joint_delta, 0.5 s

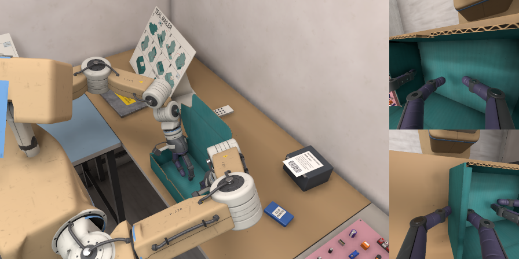R joints 109 22 -119 91 -50 19 78, 446 -137 35, 2 28 -96, 8 96 28, 4, tips 0 -12 144, 0 9 143. L joints 93 6 -98 68 -57 15 63, 457 -10 28, -1 -46 -89, 5 88 -46, 32, tips 0 24 145, 0 -25 147. Torso joints 419. Base. Camera -59 -659 1019, 47 56 -68, 78 -62 3

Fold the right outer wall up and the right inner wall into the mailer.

R517378475429412524525496t500517491i500468478 L490501497494507501494517t500517505i500500500 T499 B500500500
